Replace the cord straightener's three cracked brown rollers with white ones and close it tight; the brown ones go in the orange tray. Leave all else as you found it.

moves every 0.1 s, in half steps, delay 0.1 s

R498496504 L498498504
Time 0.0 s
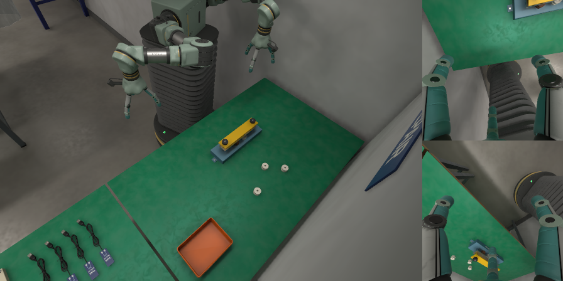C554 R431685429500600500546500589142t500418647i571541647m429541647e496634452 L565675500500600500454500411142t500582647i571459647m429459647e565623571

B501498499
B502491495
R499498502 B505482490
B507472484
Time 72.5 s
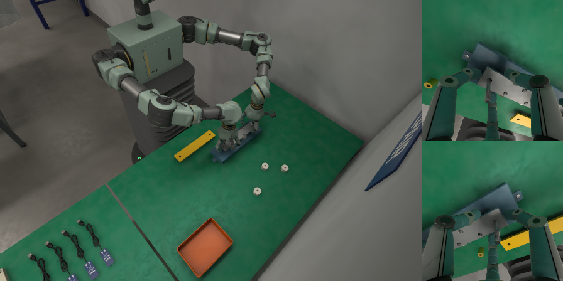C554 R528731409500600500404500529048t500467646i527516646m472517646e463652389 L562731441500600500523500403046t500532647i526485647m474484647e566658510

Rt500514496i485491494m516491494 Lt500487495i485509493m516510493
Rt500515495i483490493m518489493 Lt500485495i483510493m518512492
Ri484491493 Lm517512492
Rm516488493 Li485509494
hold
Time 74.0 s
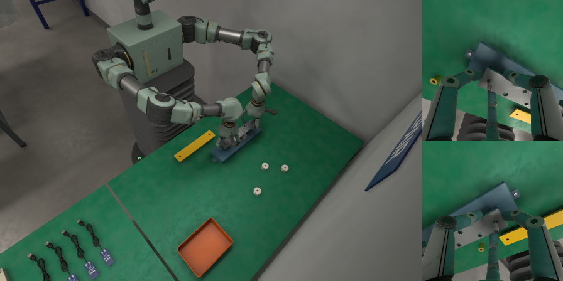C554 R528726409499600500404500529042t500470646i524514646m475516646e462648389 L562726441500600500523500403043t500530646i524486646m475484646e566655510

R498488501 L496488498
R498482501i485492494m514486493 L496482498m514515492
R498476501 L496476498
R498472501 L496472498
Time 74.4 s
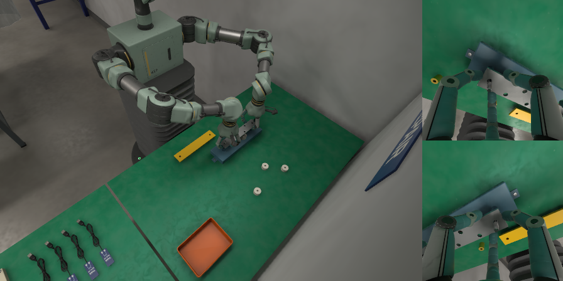C554 R528725409499600500404500529042t500470646i524514646m475516646e462647389 L562725441500600500523500403043t500530646i524486646m475484646e566654510

R498462501 L494462500
R498452501 L494450500
R498442501 L496440498
R497438505 L497436503
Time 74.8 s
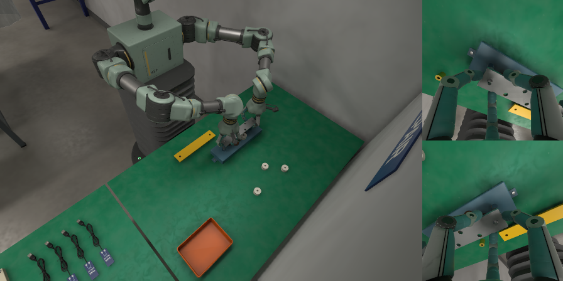C554 R528720409499600500404500529042t500470646i524514646m475516646e462644389 L562720441500600500523500403043t500531646i524486646m475484646e566651511

R497436521m514485493e501470507 L497434518t500486495m514516493
R500436543e506472513 L497436539
R501450578 L499450575
R503468608 L501468605
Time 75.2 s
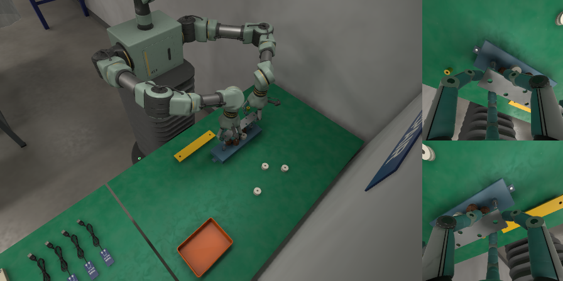C554 R528711413500600500404500529042t500470646i524514646m475516646e462639390 L562711445500600500522500403042t500531646i524486646m475485646e567646515

R504484631 L502484628
R503496642 L502496641
R503510642 L501510639
R503528635 L500526632
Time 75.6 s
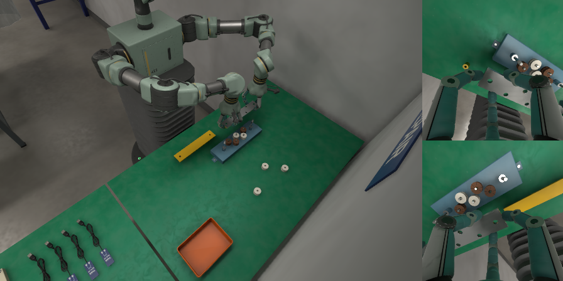C554 R529710432499600499404500529042t500470646i523514646m475516646e469638397 L563710464500600500522500403042t500531646i523486646m475485646e568645534

R501552618502500499500 L498550615
R501574597t500514495m513484493 L499574593i487507495m514517492
R500592571 L498592568
R499604548 L497604545
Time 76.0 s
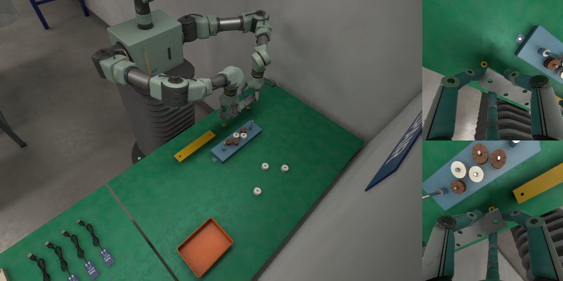C554 R529719447499600500404500529042t500470646i523514646m474515646e475645405 L564719479500600500522500403043t500531646i524486646m475485646e566650549

R499600527 L495598525
R499590514 L495588512
R498574507 L495574504
R498562504t500511497i489494496m511490495 L496562501t500489496i490505496m511513494
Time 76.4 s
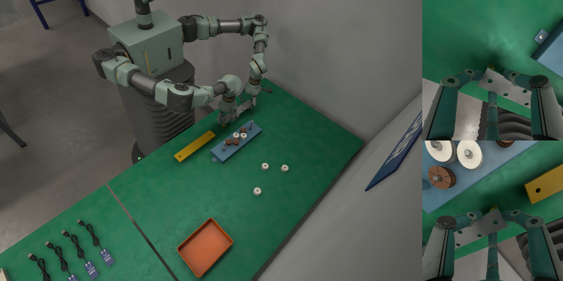C554 R529733451499600500404499529042t500470646i523514646m474515646e477655407 L564733483500600500522500403043t500531646i524486646m475485646e566657551

R498542504t500504499i496498499m504496499 L496544501t500496499i496502499m504504499
R500526503t500499500i501500500m499500500 Lt500501500i501500500m499500500
Rt500498500i502501500m498501500 Lt500502500i502499500m498499500
Rt500497500i502501500m497501500 Lt500503500i502499500m497499500
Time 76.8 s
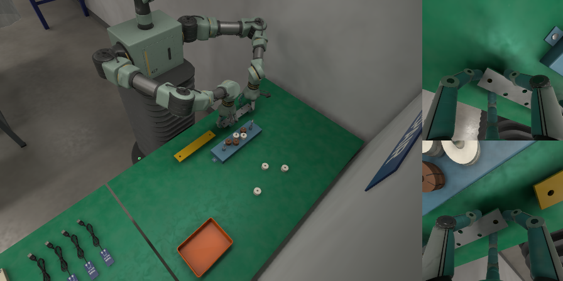C554 R529739451500600500404500529046t500468646i525515646m473517646e477658408 L564739483500600500523500403047t500532646i526485646m474483647e566660550

Rt500496500i503502500m496501500 L496498498t500504500i503498500m496499500
Rt500494500i507504500m494502500 Lt500506500i508496500m494497500
Rt500496500m496502500 Lt500504500i507496500m495498500
Li505497500
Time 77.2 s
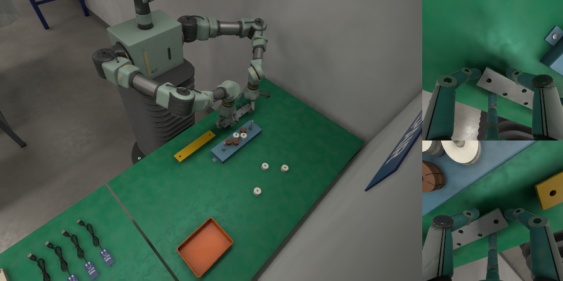C554 R530739451500600500404500529058t500462647i531518646m468519646e477659408 L563739483500600500523500403059t500538646i532482646m468481647e566660550

R497494500t500499500 L498494501
R496478501 L498478501
R496458498 L497458500
R496436493500502500500 L497430500
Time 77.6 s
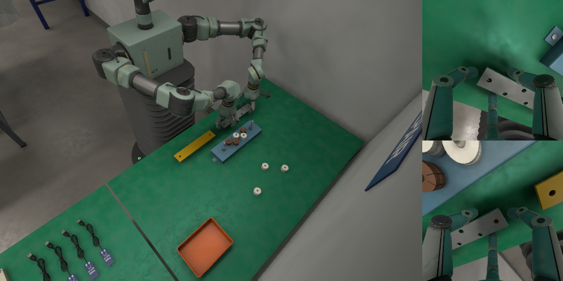C554 R530738451500600500404500529060t500462647i533519646m467519646e477657408 L564737483500600500523500403061t500538646i533481646m467481647e566659550

R498420483500506500500t500504500i497498500m503498500 L497406500
R500416457500520500500t500510500i492495500m504497500 L497380500
R503422426500534500500t500505500i495497500 L501364502e497436508
R506442397500548500500t500505500i496498500m504497500 L522366507
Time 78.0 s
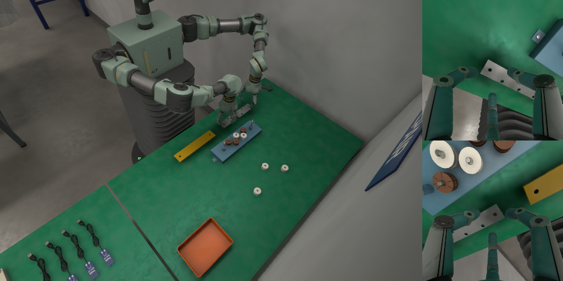C554 R530726446500600500407500536049t500469647i528516646m470517646e475650405 L564723483500600500523500403061t500538646i533481646m467481647e565653552

R508464377500556500500t500503500i497498500m504498500 L546384513
R510482367500560500500m504498500 L564426519
R509494369500560500500t500504499i495497499m504498499 L567466519
R507512391500550500500t500501500i499500500m502499500 L548492516
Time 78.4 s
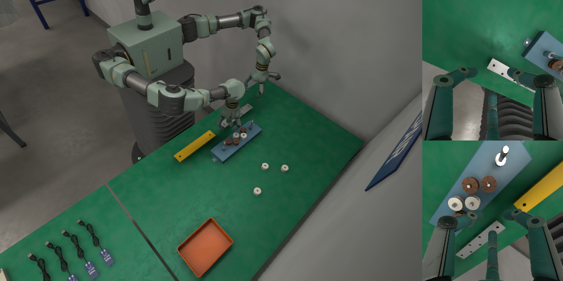C554 R532722428500600500421500561041t500472646i525514646m475515646e470648397 L571709485500600500522500403061t500538646i533481646m467481647e564646555

R503528421500536500500 L528500511
R499540453t500499501i501501501
R498548476499510498500t500499500
R497548490
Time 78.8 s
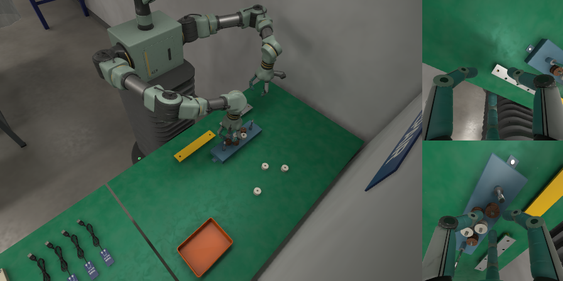C554 R532727418500600501431499572041t500472647i525515647m475514646e468652394 L575709486500600500522500403061t500538646i533481646m467481647e564646556

R497544497t500505500i496498500m503498500
R497532500t500505500i495497500m504498500
Rm504498500
R498508501t500504500i495497500m504498500
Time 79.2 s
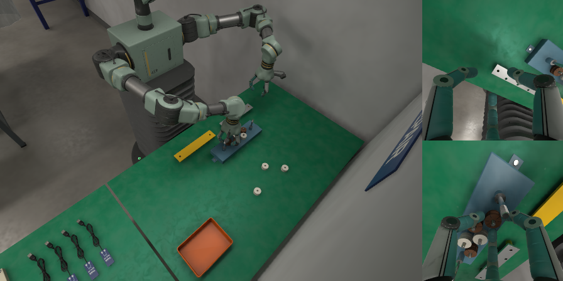C554 R533733418500600500431500573032t500476647i521512647m479512646e468656395 L575709486500600500523500403061t500538646i533481646m467481647e564646556

R497504503t500501500i498499499m501499500
Rt500504498i494496497m505497498
Rt500507497i490494495m508495496
Rt500505498i493496497m506497497
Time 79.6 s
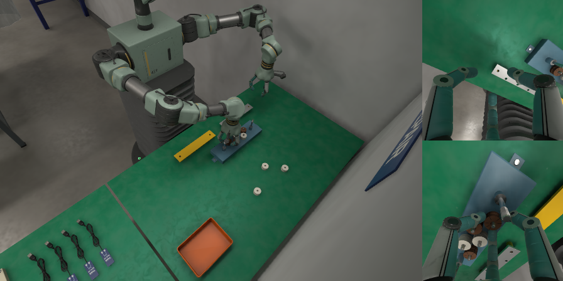C554 R533734418500600500431500573028t500478646i520511646m481511646e468656395 L575709486500600500523500403061t500538646i533481646m467481647e564646555

R497498500t500506498i491495497m506496497
Rt500507498i490494496m508496497
Rt500509497i488493495m509495496
R497496500t500510495i486492493m512494494
R497486500t500508497i489494495m508495496
R497476500t500507497 L496494498
R497464500 L484478487
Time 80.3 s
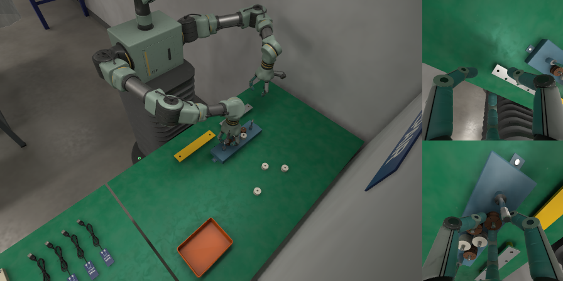C554 R533734418500600500431500573027t500479646i519511646m482510645e468656395 L575710486500600500523500403061t500538646i533481646m467481647e564646555

R496458501 L468460472
R496456501 L443460446
R496452501 L421470426
R496436498 L403486412
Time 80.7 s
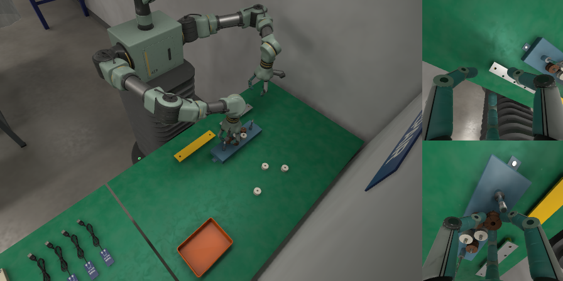C554 R532728418500600500431500573027t500479646i519511646m481510645e467652394 L571705482500600500523500403061t500538646i533481646m467481647e565644550

R493416495 L397494404
R479396481i490493495m509496496 L394496401
R460390466 L391498401
R436406441 L391498401
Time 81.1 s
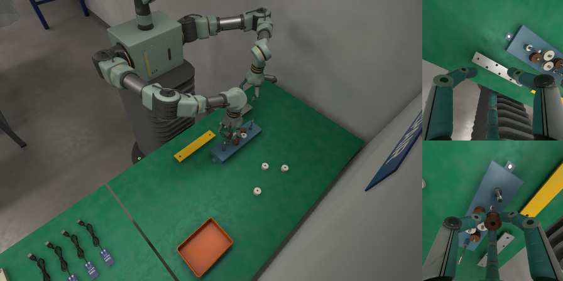C554 R532717417500600500431500573027t500479646i519511646m481510645e465643392 L557704468500600500523500403061t500538646i533481646m467481647e567643535

R417430421 L391498401
R401460406 L391498401
R398482403 L397502404
R413504417 L416518424
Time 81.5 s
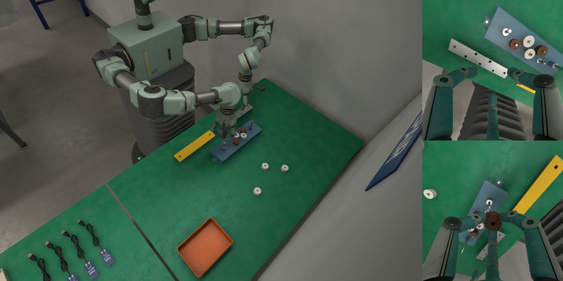C554 R520706405501600500431501573027t500479646i519511646m482511645e451636382 L541704453500600500523500403061t500538646i533481646m467481647e566643515

R434520438 L439532447
R460522466 L465532472
R479516484
hold
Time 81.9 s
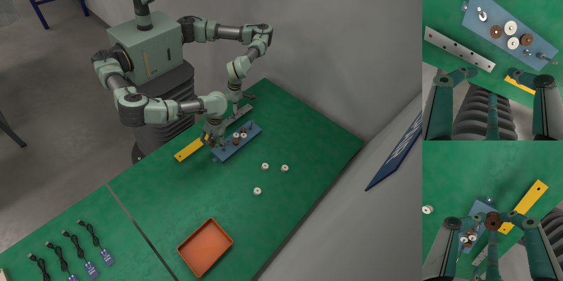C554 R511709396501600500431500573027t500479646i519511646m482511645e443638376 L532709444500600501523501403061t500538646i533481646m467481647e565646506

hold
hold
hold
hold
hold
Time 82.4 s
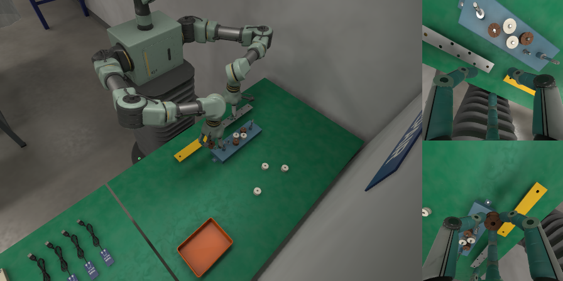C554 R510709395500600500431500573027t500479646i519511646m482511645e443638376 L532709444500600500523500403061t500538646i533481646m467481647e565647506

L498498501
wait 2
B500500502
B500500508
L498498501 B500500518
B500500529
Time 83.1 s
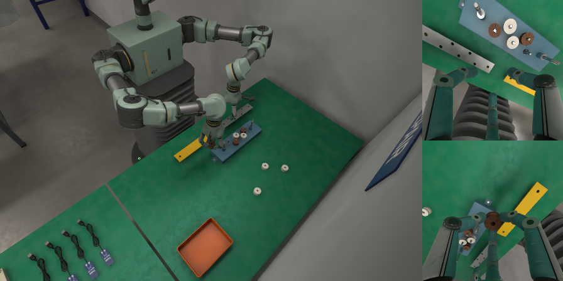C554 R511709396500600500430500572027t500479646i519511646m482511645e446638376 L533710445500600500524500403061t500538646i533481646m467481647e565647509

B500500540
B500500549
B500501558
B501501565
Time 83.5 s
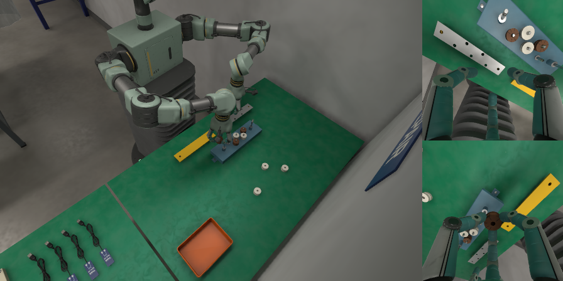C554 R523709406500600500423500564027t500479646i519511646m482511645e461638379 L538710457500600500535500406061t500538646i533481646m467481647e562647526

B501501572
L498498501 B500500578
B500500583
B500500587
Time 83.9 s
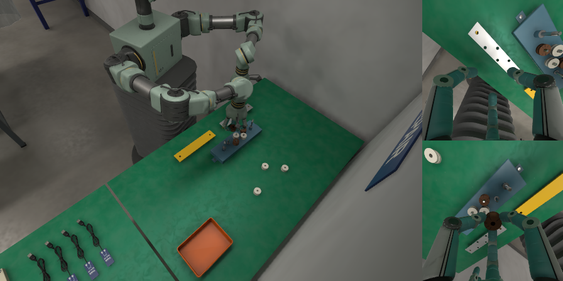C554 R540710427500600500412500547027t500479646i519511646m482511645e486638388 L545710480500600500553500415061t500538646i533481646m467481647e554647553

B501501589
B500501589
B501501589
B500501587
